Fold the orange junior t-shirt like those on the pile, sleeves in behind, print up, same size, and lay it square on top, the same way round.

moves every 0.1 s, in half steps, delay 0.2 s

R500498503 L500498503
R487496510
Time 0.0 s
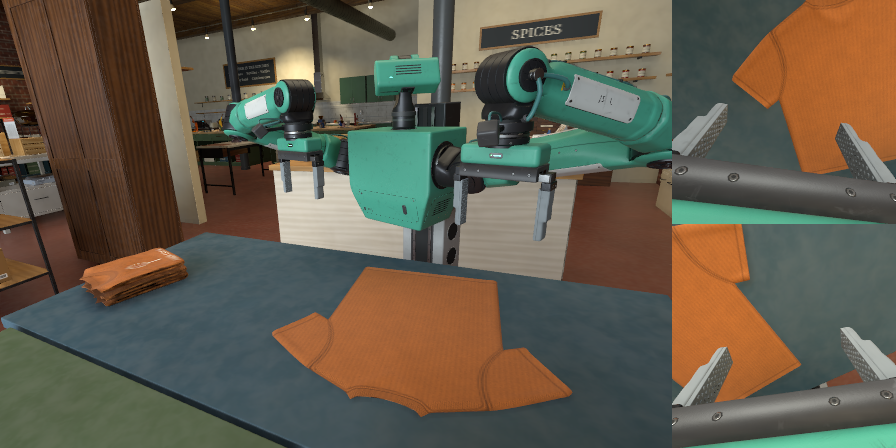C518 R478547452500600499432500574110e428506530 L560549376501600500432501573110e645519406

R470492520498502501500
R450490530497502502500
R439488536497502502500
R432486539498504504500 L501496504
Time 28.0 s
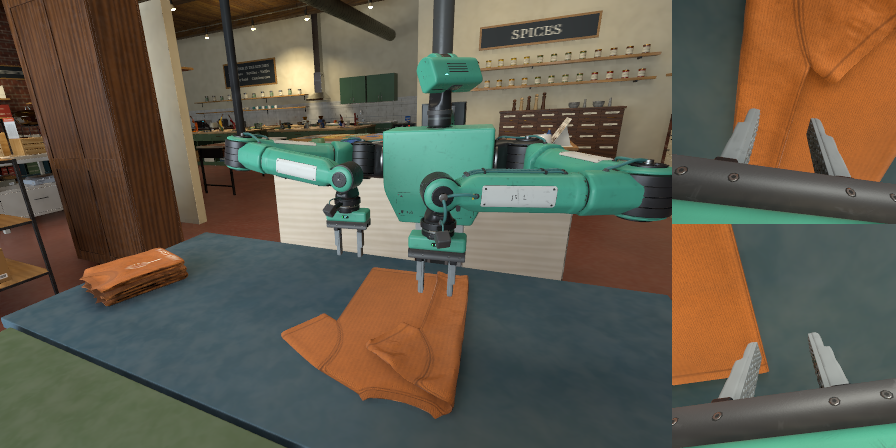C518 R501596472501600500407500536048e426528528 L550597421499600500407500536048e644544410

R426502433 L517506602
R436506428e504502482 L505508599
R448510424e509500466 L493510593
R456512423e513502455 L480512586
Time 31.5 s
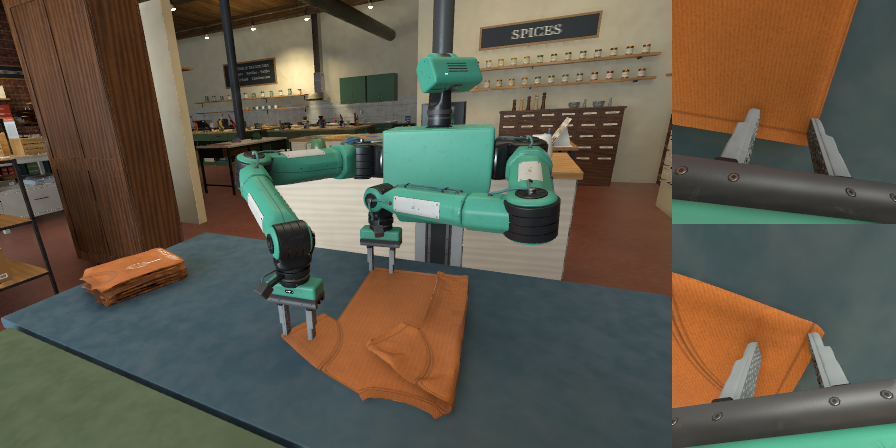C518 R475614410500600500407500536048e441539495 L527615482500600500407500536048e597557420

R502504503 L500504500
L501504502
L501504502
L503506500
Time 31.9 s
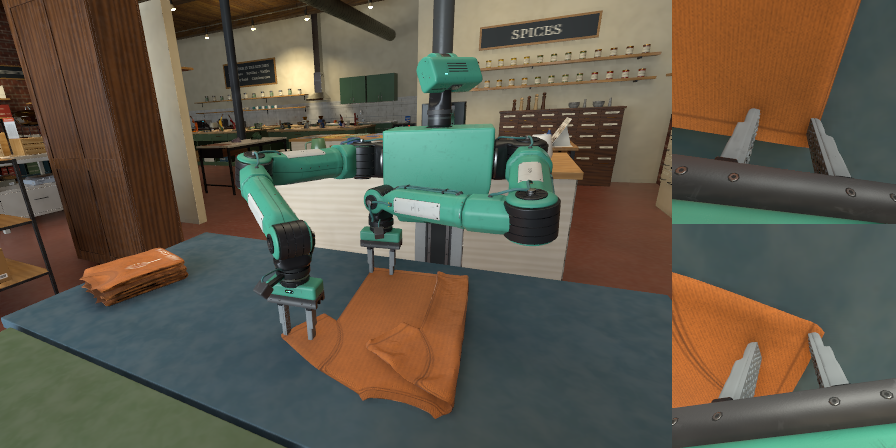C518 R475614410500600500407500536048e441539495 L527616482500600500407500536048e597558420

L503504500
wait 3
R501504502500500500494 L503504500500500500494
hold
L501502502500500500494
hold
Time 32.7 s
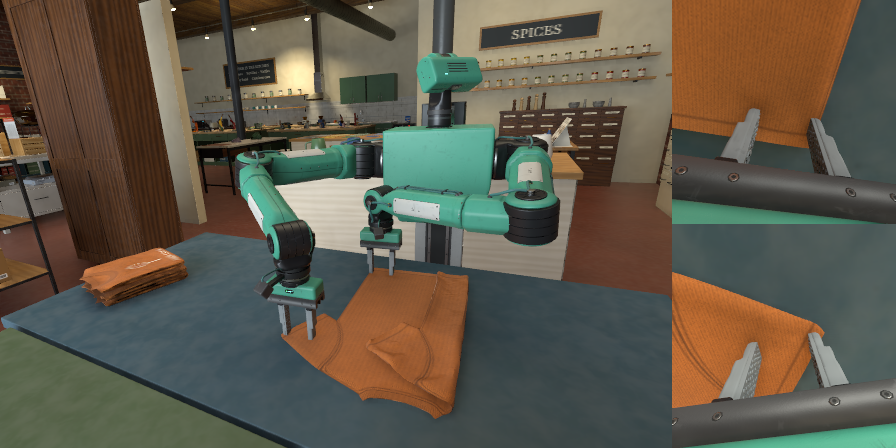C518 R475614410500600500407500536048e441539495 L527616482500600500407500536043e597558420

L501504502500500500494
R502504503500500500494
L503504500500500500494
R501504502500500500494
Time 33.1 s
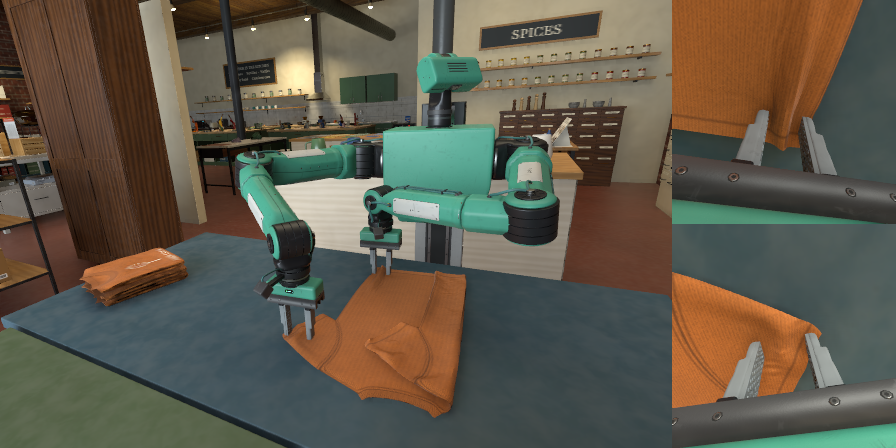C518 R475614410500600500407500536037e441539495 L527616482500600500407501536031e596558420

L503504500500500500494
R501504502502500499494
L501502502501500502494
R504504502500500500494
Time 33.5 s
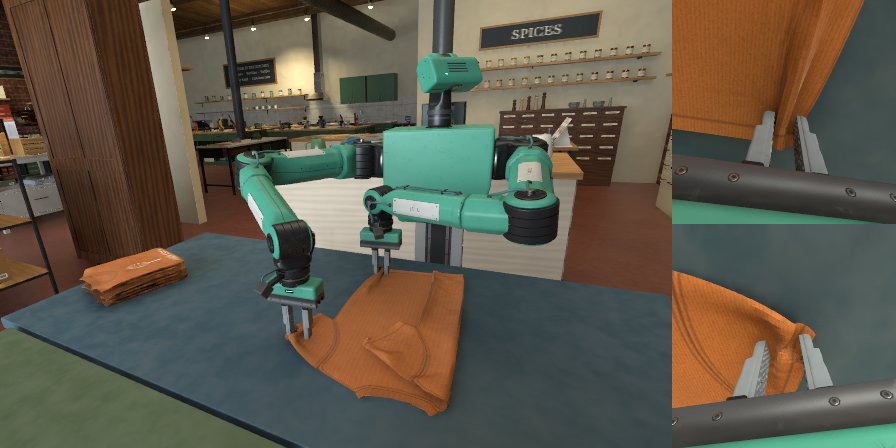C518 R475614410500600499407500536025e441539495 L527616482500600500407501536020e596558420

L503504500500500500495
R502504503500500500494
L503504500500500500497
R501504502500500500495
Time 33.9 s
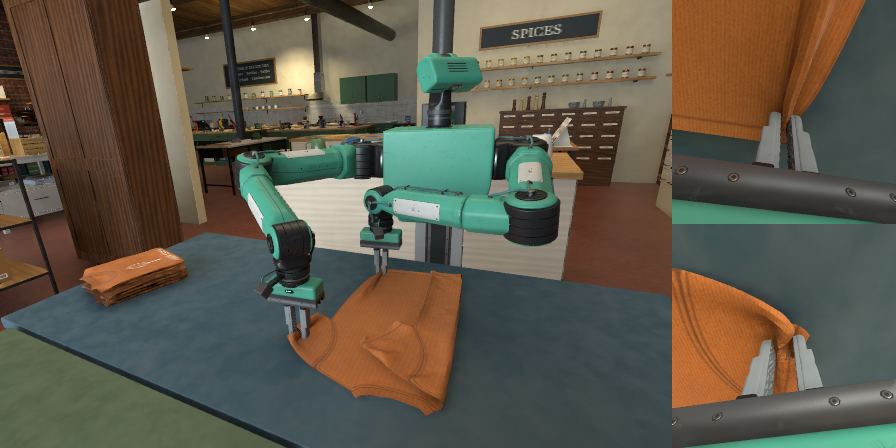C518 R475614410500600499407500536014e441539495 L527616482500600500407500536008e596558420

L501504502500500500497
R501504502501500502497
hold
L503504500500500500504
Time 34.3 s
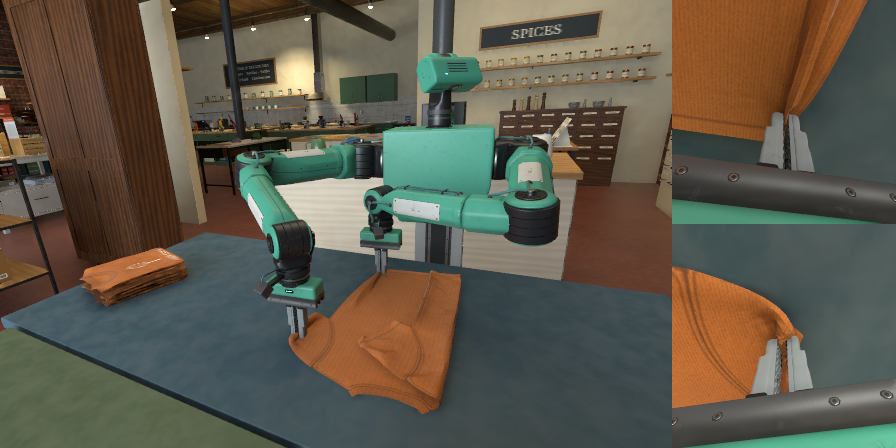C518 R475614410500600499407500536004e441539495 L527616482500600500407500536004e596558420

R502506503
R502504503500500500497
hold
hold
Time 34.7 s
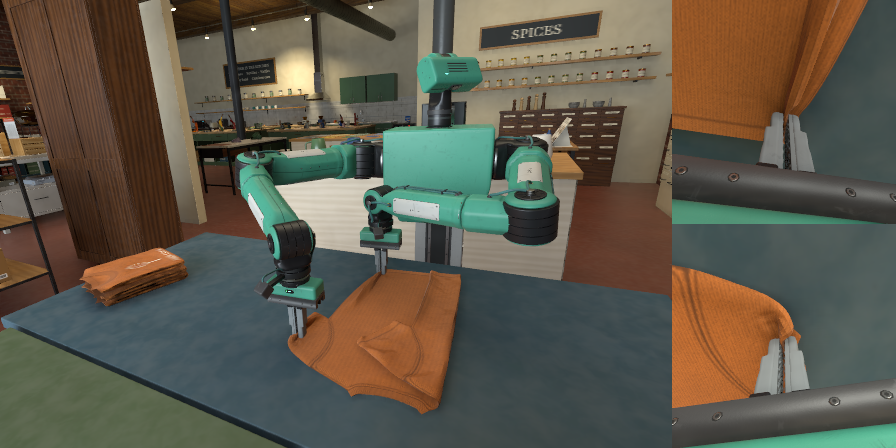C518 R475614410500600500407500536004e442539494 L527616482500600500407500536004e596558420

R501504502502500499504
hold
hold
hold
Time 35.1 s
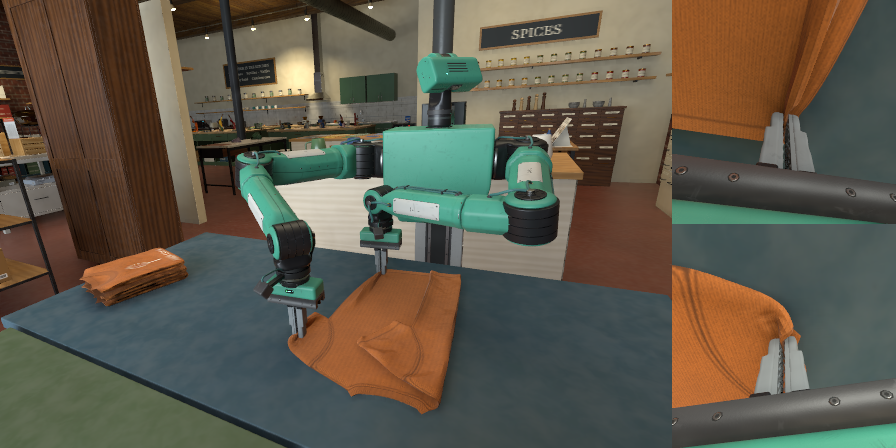C518 R475614410500600500407500536003e442539494 L527616482500600500407500536004e596558420

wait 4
R502496503501498504500 L503500500502500503500
R504484502502498509500 L503496500503500508500
R507474500503500510500 L503492500504500512500
R509466498503500510500 L504488502504500512500
R510462497504500512500 L504488502506500511500
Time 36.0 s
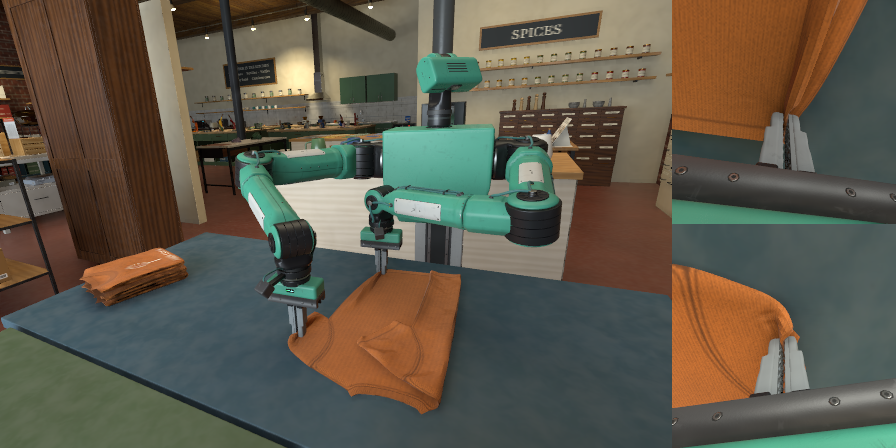C518 R475613410498600501406498535003e442538494 L527616481498600501407498536004e598558420

R515462496504500512500 L506486501504500512500
R520460493507500512500 L506486501505500514500
R524458492506500515500 L507484500505500514500
R530460490506500515500 L509486498505500514500
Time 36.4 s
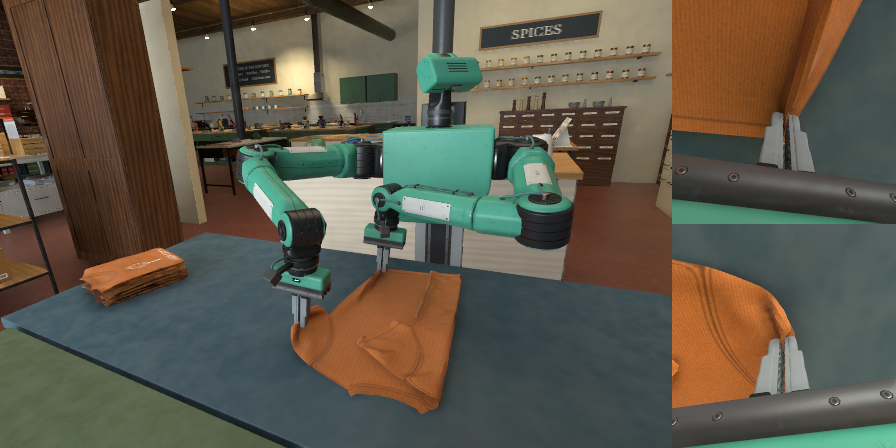C518 R477605409489599504407488535003e446532490 L528613482489599504407488536004e604559417

R536460488506500515500 L510484497505500516500
R542462486506500515500 L512484499506500515500
R545464483505500516500 L510486497506500515500
R550468483505498516500 L510488497508500517500
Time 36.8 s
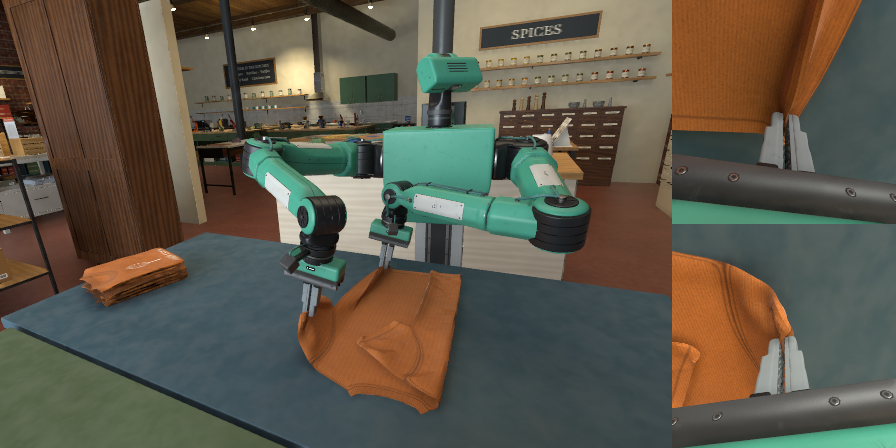C518 R483597406479597508409477535003e454527482 L529610481478597508409477535004e612561415

R554472482506500518500 L513488498506500518500
R557478479508500517500 L515490496506500518500
R559484478508500517500 L515492496506500518500
R557490479506500518500 L513494498508500517500
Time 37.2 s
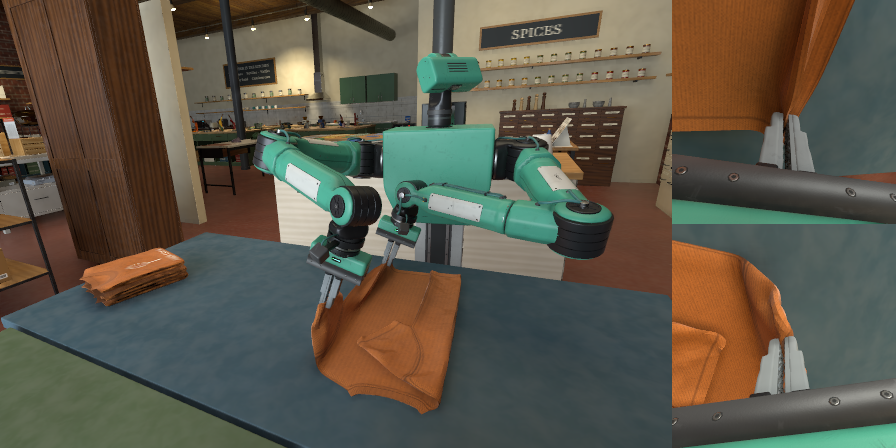C518 R493591403467594512412465533003e466523473 L531608480467594513413465533004e621564414

R558496481506500518500 L513496498508500517500
R557502482505500516500 L513498498508500517500
R554508482505498516500 L512498496505500516500
R550514483505498516500 L510502497505500516500e552518503
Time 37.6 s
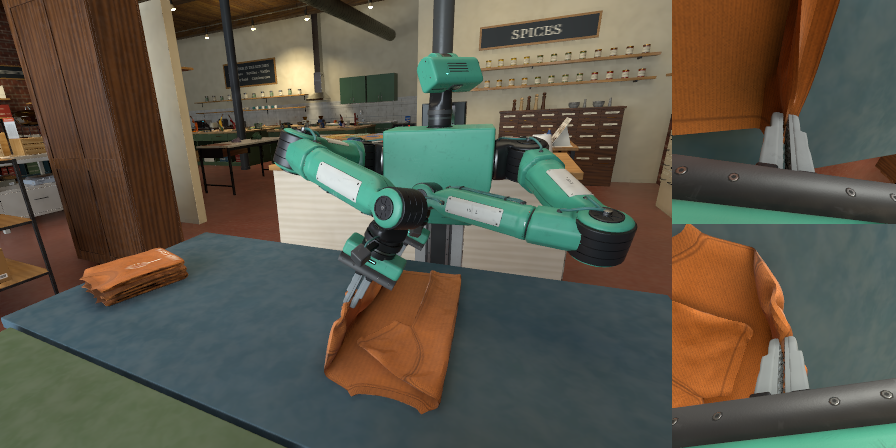C518 R505590398456588517417453531003e482524465 L534607479456588517418453531004e632569413

R548520484505500516500 L509504498505500516500
R540524487506500515500 L509506498506500515500
R536526488506500515500 L507506500506500515500
R528528491505500514500 L507506500505500516500
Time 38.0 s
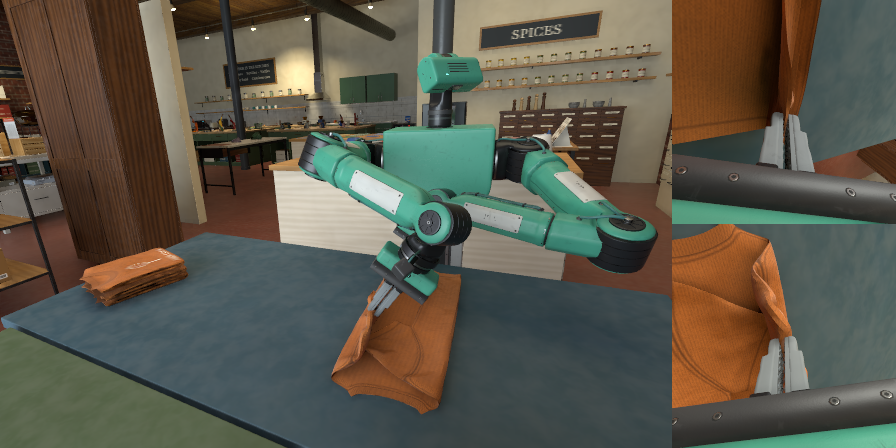C518 R516594394446582520423443529003e497529459 L536607478446582521424443529004e642573415

R525530493504500515500 L506508501504500515500
R519530496504500515500 L503510500505500514500
R515532496505498514500 L501510502506500511500
R509530498506498511500 L501510502506500511500
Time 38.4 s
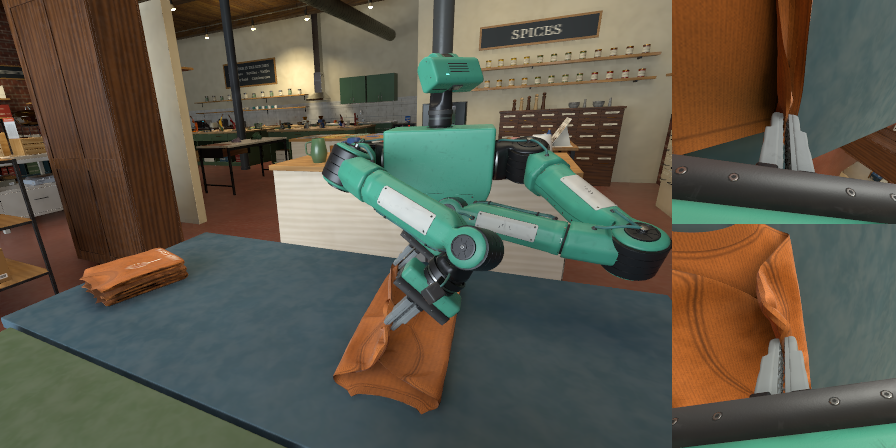C518 R522600392438575524430434527003e510536456 L538609478438575524430434527004e651578417

R506528501503500510500 L501508502503500510500
R504526502502500509500 L501508502503500510500
R502522503503500508500 L500506503503500508500
R500514503
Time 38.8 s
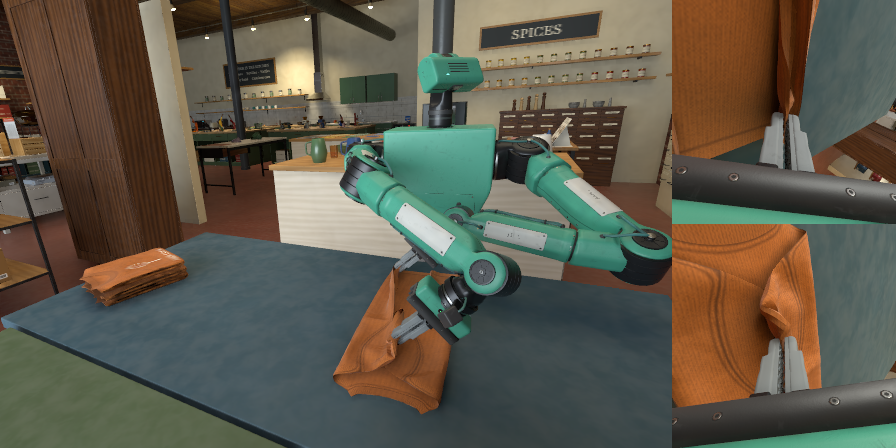C518 R524606391432569526436428525003e518542455 L538611477432569526436428525004e657582420

L498500501500500503500
hold
L500500503500500500500
hold
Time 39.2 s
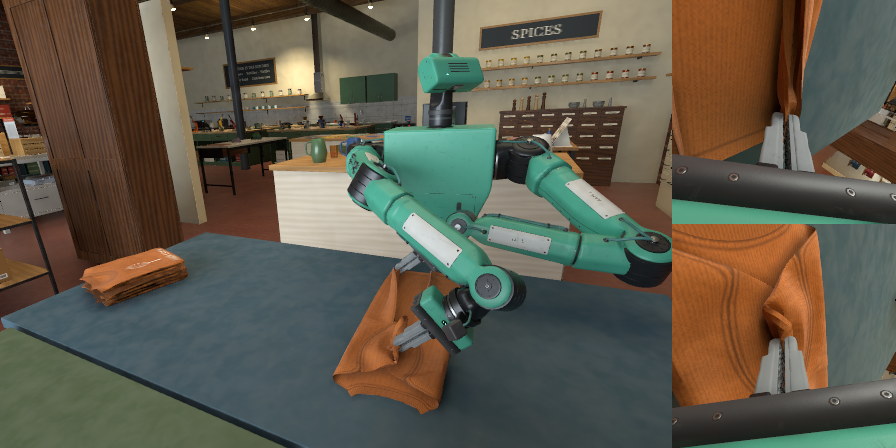C518 R524609391431567527437426523003e520545455 L538612477430567527438425524004e658583421

R500498503
L496498505
L495500506
hold
hold
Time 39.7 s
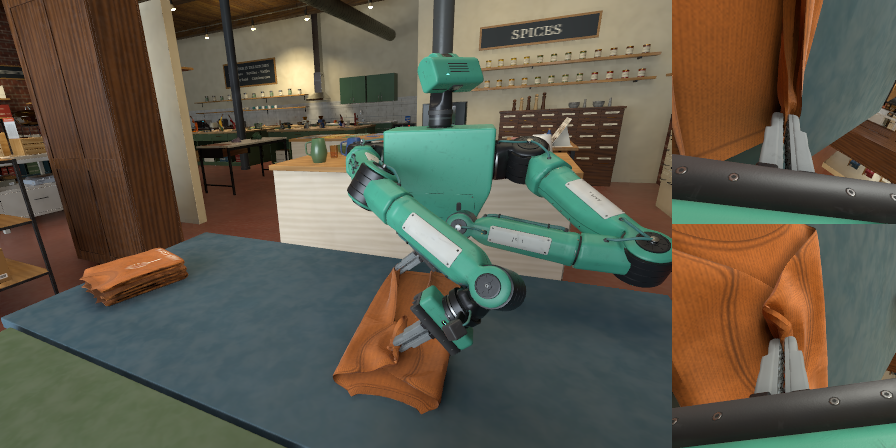C518 R524609391431567527437426523003e520545455 L538612478430567527438425524004e658584421

hold
R498494504498500501521 L498494501500500500521
R498490504 L498492501
R498488504 L500490503
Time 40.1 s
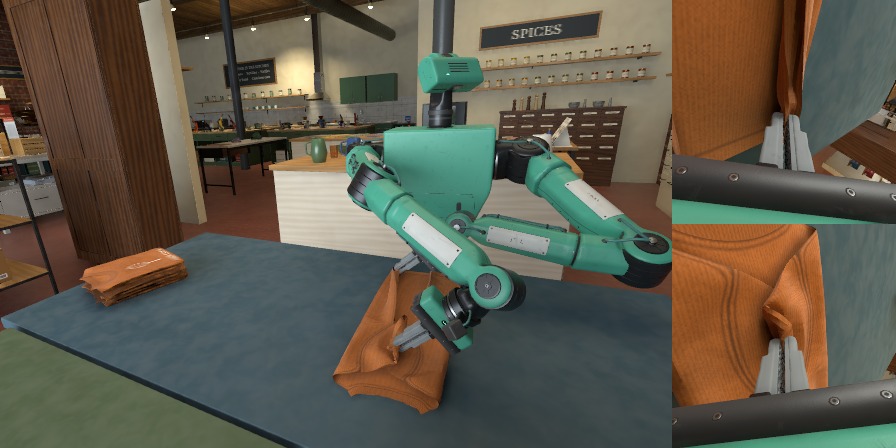C518 R524609391431567527438426524007e520545455 L538612478430567527438425524018e658584421

R500488503 L503492500
R510488500499500498500 L512490496499500498500
R521488494498500494500 L522488493499500496500
R528488494497500492500 L531488491498500494500e528470494
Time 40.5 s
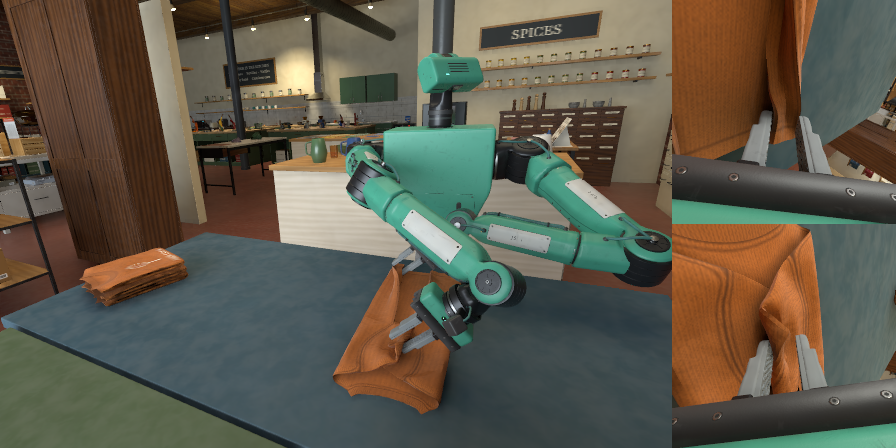C518 R525607390431567526437426524024e520543455 L539610477431567527438426524025e659582420

R525486493496500491500 L530488493497500492500e527470492
R516478498494500485500 L519480496495500486500e495460484
R504468502492500476500 L507468500492500479500
R496460505488500471500 L500460503489500473500
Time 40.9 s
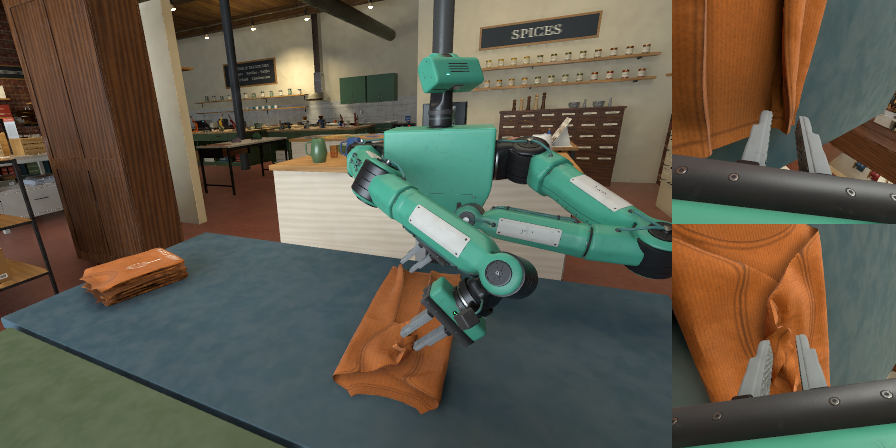C518 R530604389436573524432431526024e521541455 L545607475435571525433430525025e662576418

R493462508487502470500 L495462504488500471500
R478474514487502470500e412460516 L478476511487500470500
R458490521489500468500 L454490519487500467500
R447498525489500468500 L439498526487500467500
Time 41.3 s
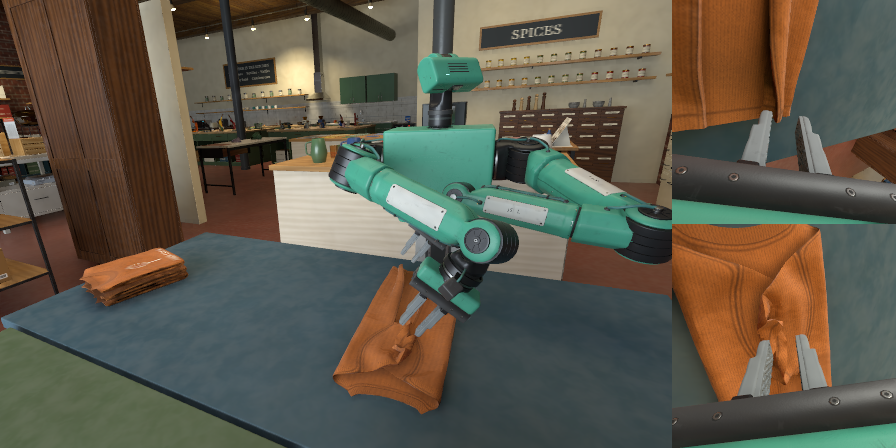C518 R529597390452586518420449531024e504531457 L543601475450585519421447530025e646564412

R445498527489500468500 L438500527487500467500
R448498527490500470500 L442498526487500467500
R449500526488500471500 L444498525486500468500
R460510520491502474500 L456508521488500474500
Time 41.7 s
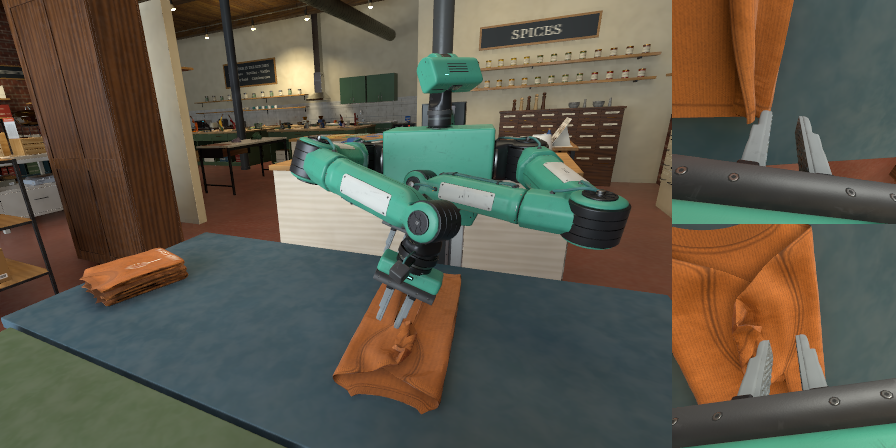C518 R517597394472596510411471534024e480528465 L531601480472595511411470534025e615555413

R471518515492502479500 L470520513492502479500
R481524512494500482500 L480526507494500482500
R483522510494500485500 L482522509494500485500
R489514508497500490500 L489514508496500491500
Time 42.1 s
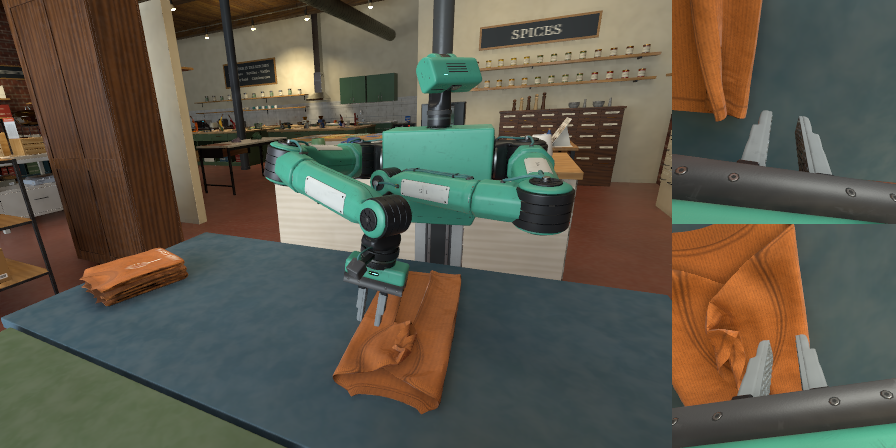C518 R511600397487599504408486536024e468530471 L524603483488599505408487536025e601551417

R495504504
R503498500
hold
hold
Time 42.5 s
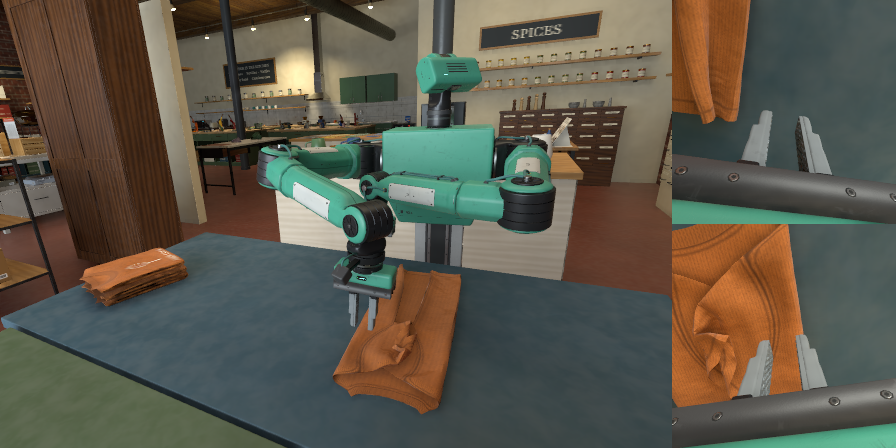C518 R508603398493600503407493536024e462533474 L521606484494600503407493536025e594551420

hold
hold
L503498500
hold
L503498500
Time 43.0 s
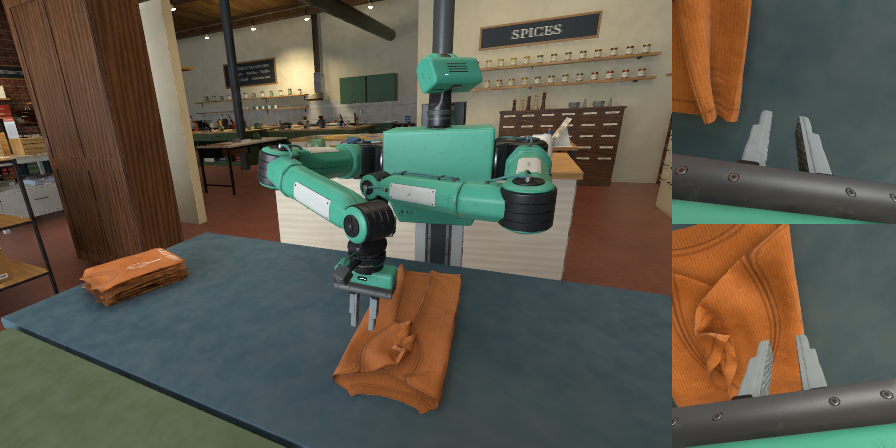C518 R509603398493600503407493536024e462533474 L521606484493600503407493536025e594551420

hold
hold
R510514497498500497500 L510510500499500496500
R520530493497500492500 L518524497497500492500e503500498
R524540492496500491500 L524532495496500491500
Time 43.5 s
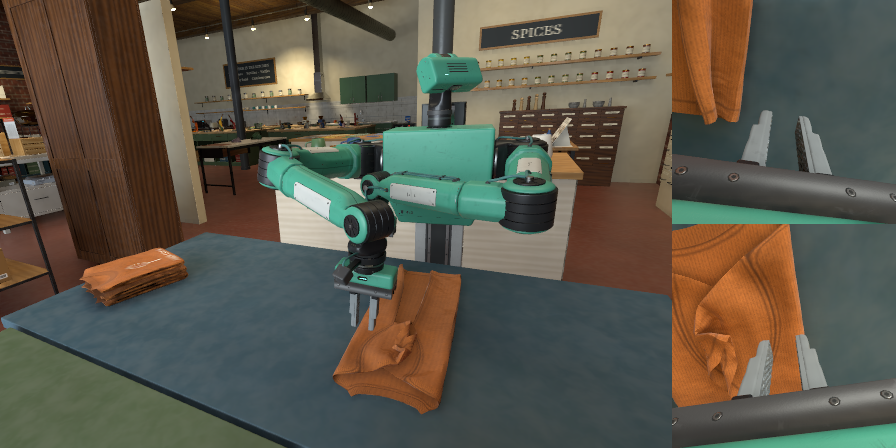C518 R509603398494600502407494536024e462534474 L522607484494600503407494536025e594551420

R524536492496500491500 L524530495496500491500
R527520492 L526518495
R531508491 L530506493
R534498489 L532500489
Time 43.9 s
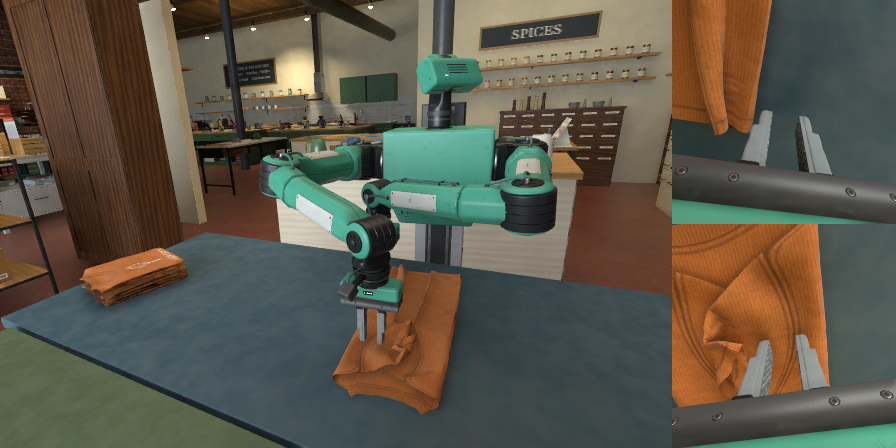C518 R513610396500600500407500536024e463539474 L526612483500600500407500536025e594552420

R534498489 L532500489
R530498490 L530500490
R530498490 L531500491
R532498489 L530500490
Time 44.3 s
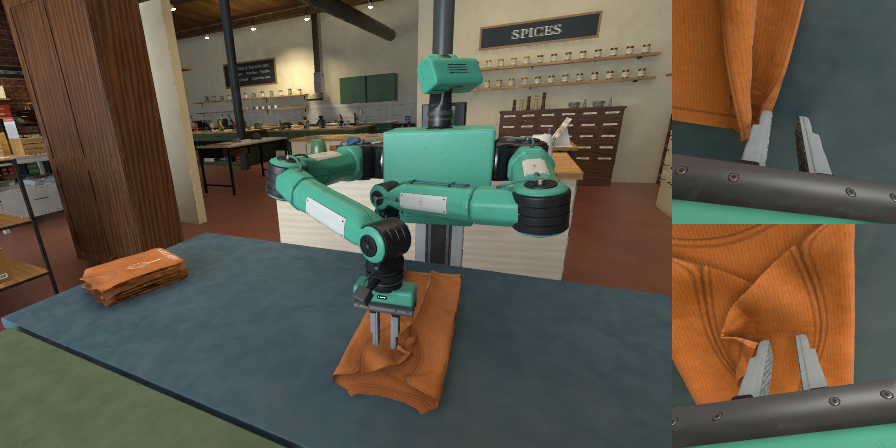C518 R520611394500600500407500536024e469540470 L533613480500600500407500536025e601552417

R533498490 L530500490
R533498490 L530498490
R530498490 L531498491
R531500491 L530500490
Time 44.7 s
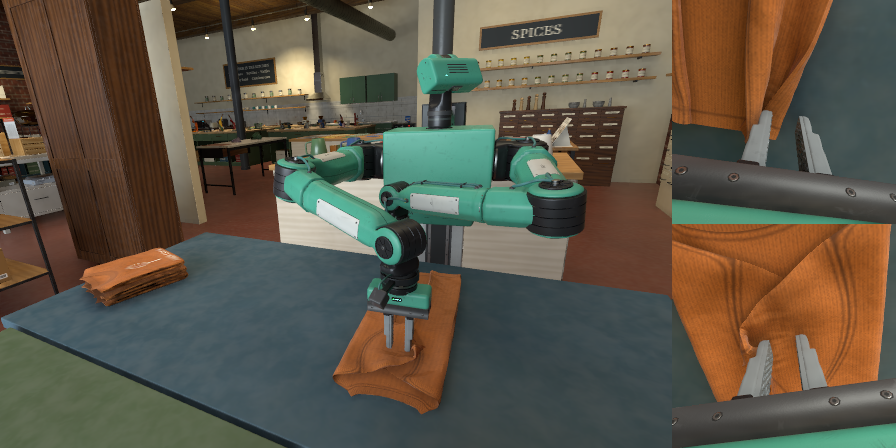C518 R527611391500600500407500536024e474541467 L539613478500600500407500536025e607552415

R530500490 L530500490
R532498489 L528500491
R530498490e530498487 L530500490500500500497
R531498491 L530500490500500500509
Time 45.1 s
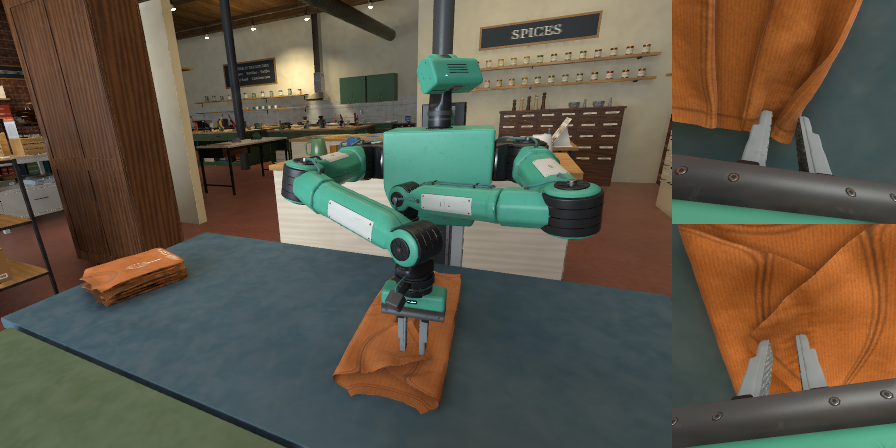C518 R533611389500600500407500536024e480541464 L545613475500600500407500536025e613552413

R531496491 L528496491
R525480493 L524482495
R514458495 L519462496
R510444497 L515452496
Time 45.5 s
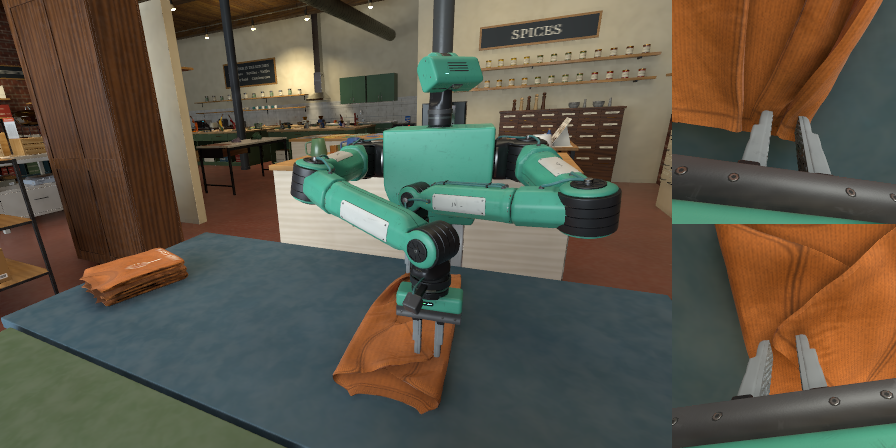C518 R539611387500600500407500536024e484541462 L550613473500600500407500536024e618552412

R509448498 L513452498
R507466500 L509470498
L503488500
L500498500499500498500
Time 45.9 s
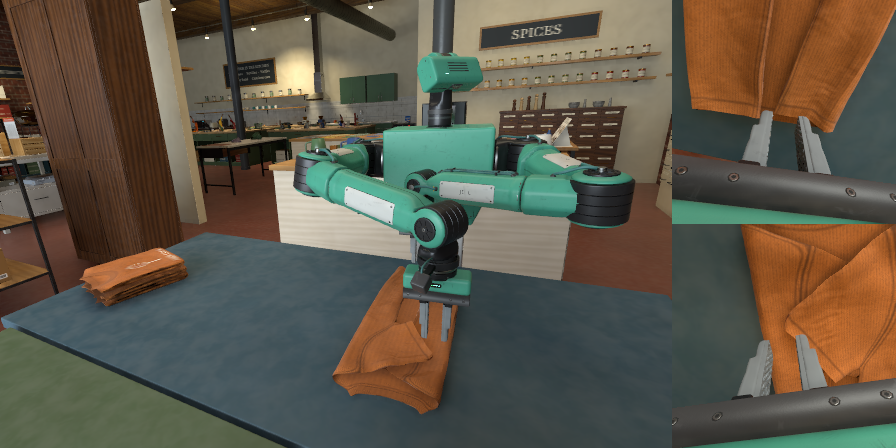C518 R541600386500600500407500536024e486536461 L553603472500600500407500536024e623546411

hold
R500498503 L500500503
hold
R500498503
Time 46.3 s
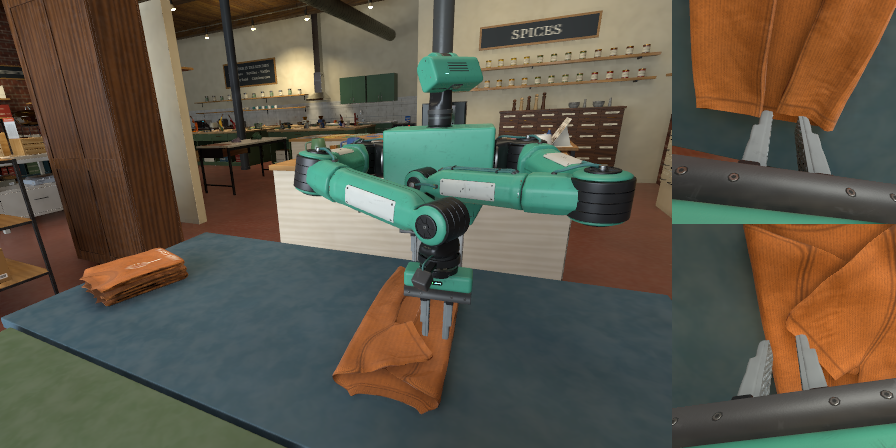C518 R541600386500600500407500536024e487536461 L553603472500600500407500536024e622546411

R498498504 L500500503
hold
hold
L500498503
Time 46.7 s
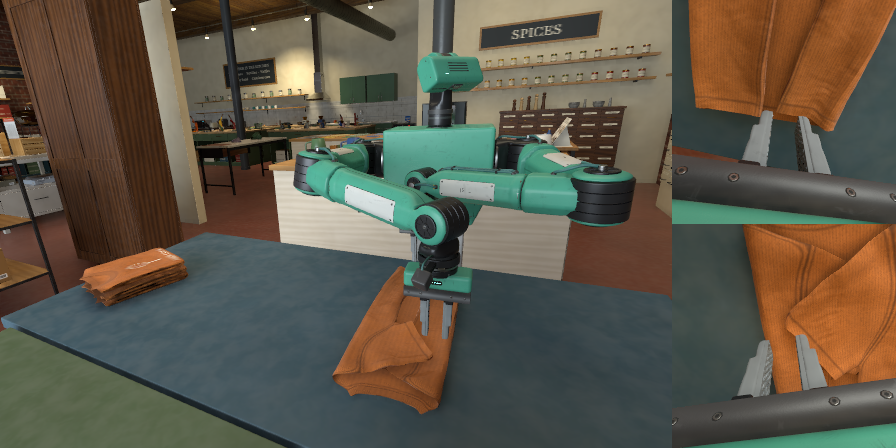C518 R541601386500600500407500536024e486536461 L553604472500600500407500536024e622546411

hold
R501498502499500498500
R506498501499502496500
R516500501498504491500
R526500501498508484500e498504501
R538500501497510477500e497506502 Le504498502
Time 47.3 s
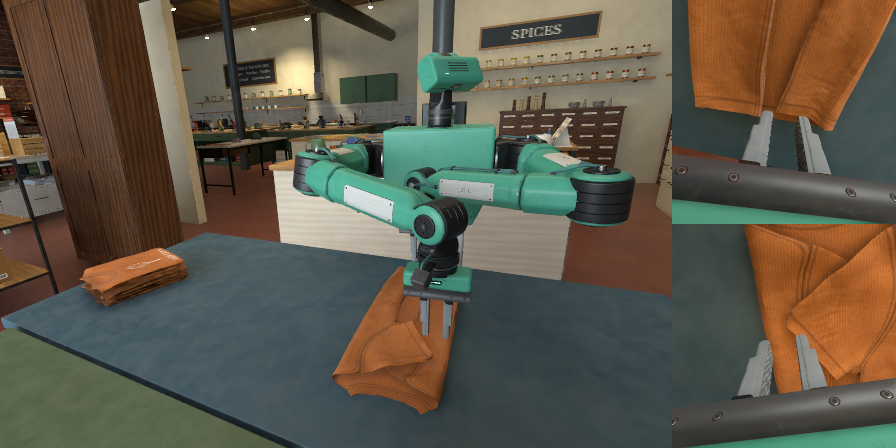C518 R541600386502600500407502537024e486536461 L553604472500600500407500536024e622546411

R549496498499514468500e496510501
R560490497499520463500e494514502
R568486494500524457500e492516503
R574476489500528450500e490522503
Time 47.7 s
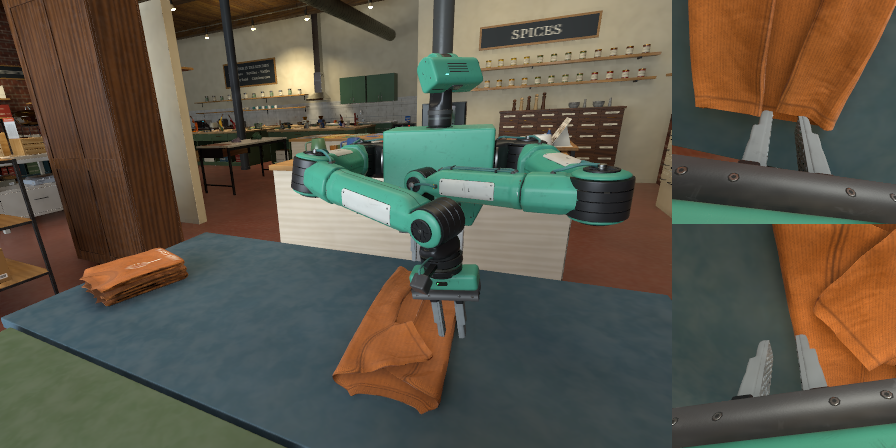C518 R552600385523597497414522546024e484537462 L553604472500600500407500536024e622545411

R578464486502534443500e485520506
R576452480506540438500e484526505
R571436471508544434500e482526506
R562424463512550430500e483526508
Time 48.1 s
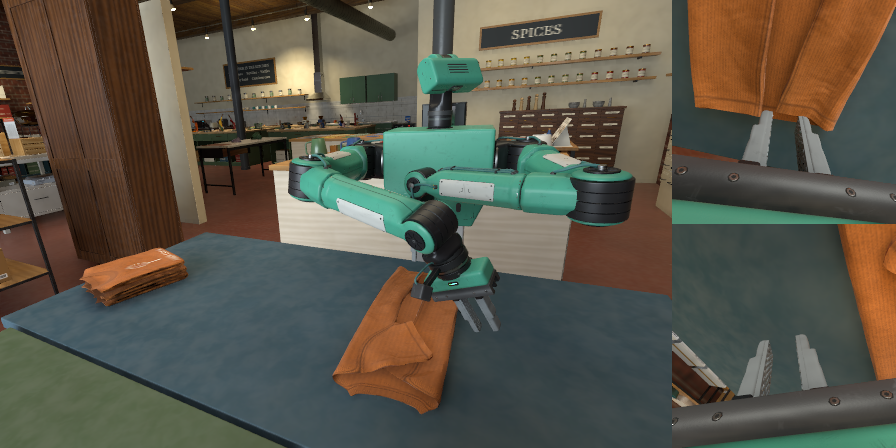C518 R567594382557582490441549564024e481541463 L553604472500600500407500536024e622545411

R549416455519556426500e483530508
R528404444524560422500e482532509
R505402436528564418500e480532510
R476406428534566416500e476532515
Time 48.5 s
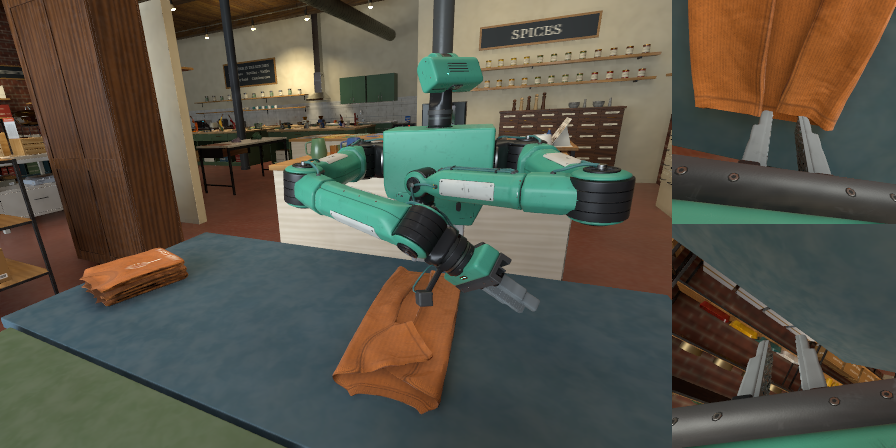C518 R578577372583547470499555583024e478545465 L553603472500600500407500536024e622545411

R448414421539570415500e476532515
R421430419545572413500e480538513
R398454422549572413500e478538517
R390478430553570417500e484530512
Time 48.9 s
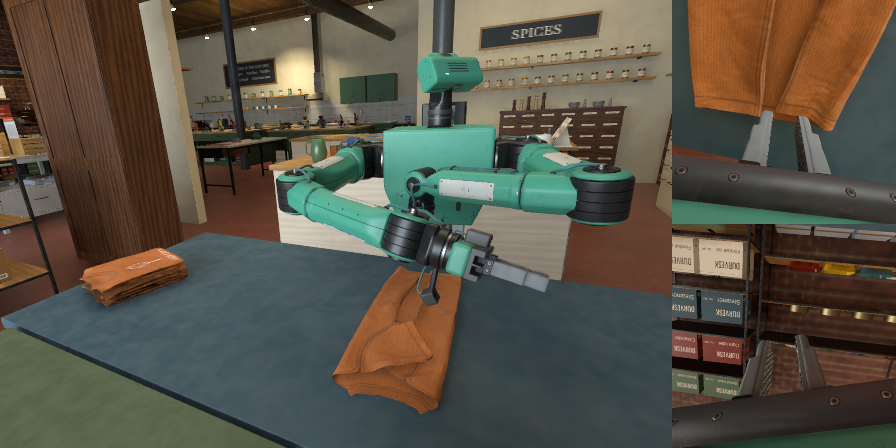C518 R571561359580514441556520581024e474548467 L553604472500600500407500536024e622545411

R407500447554562426500
R441514465553552437500
R464528479553544445500e512496493
R476540491555540453500e516492491
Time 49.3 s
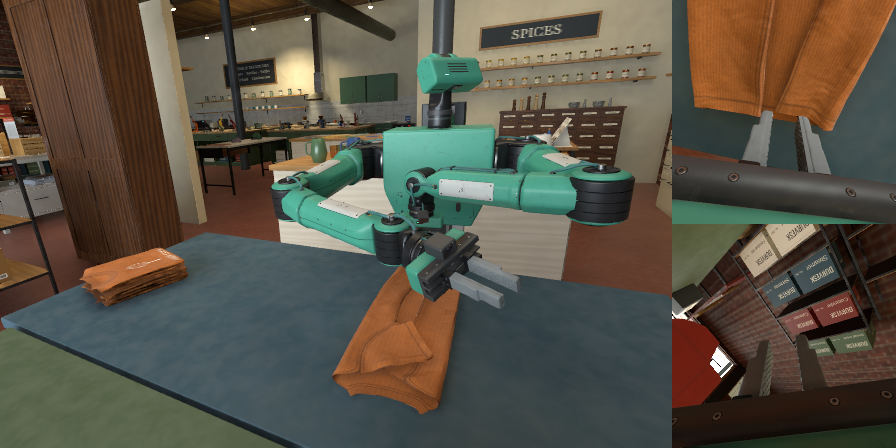C518 R550559344546507412578449537024e470553469 L553604472500600500407500536024e622545411

R474558502559538458500e512490493
R466566511561540461500e513484490
R463574521563540465500
R468574534564538469500
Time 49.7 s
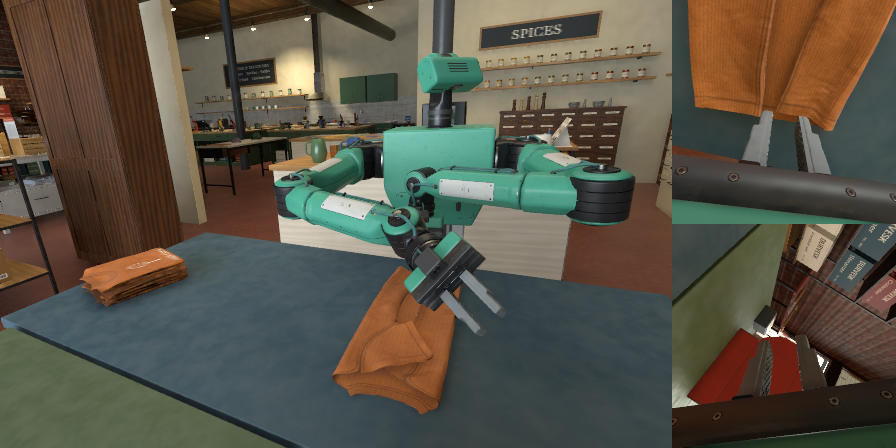C518 R544570344526533409560421489024e472551468 L553604472500600500407500536024e622545411

R473572548564536472500
R464570555565538476500e508482494
R433568554565546483500e508478494
R401556552563552487500e504476495
